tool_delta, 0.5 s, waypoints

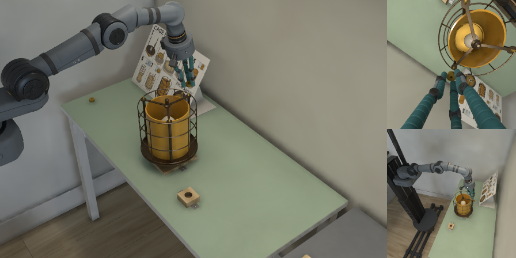R -26 1013 1525, 17 98 12, -87 21 -46, 24. Base. Camera 1333, 0 63 78, 100 1 0

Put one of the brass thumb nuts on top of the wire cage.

R500506518499500499490 B500500500
